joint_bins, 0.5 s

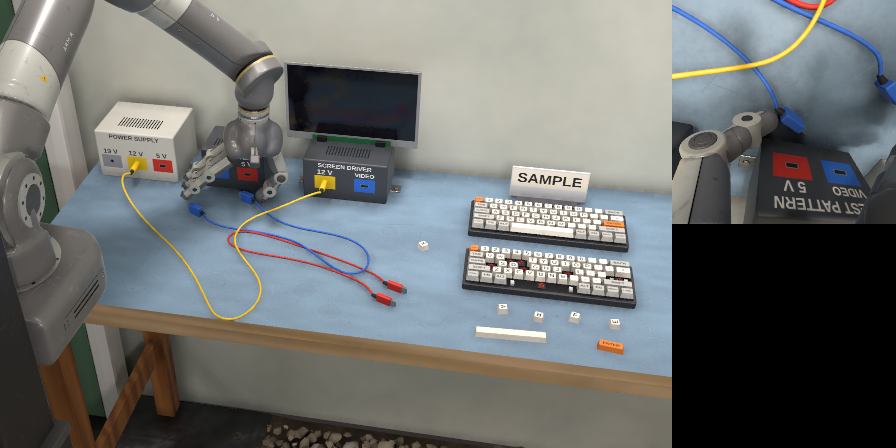R joints -6 57 -31 89 -121 -54 42, 654 -136 844, 3 9 -100, -29 95 7, 122, tips 0 -19 175, 30 126 155, 0 127 155, -30 127 155. Torso joints 814. Camera -733 -653 1822, 79 20 -58, 24 -97 0

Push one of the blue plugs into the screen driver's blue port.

122 118 128 150 130 140 116 199 128 131 126 128 128 128 128 128 128 128 128 128 128
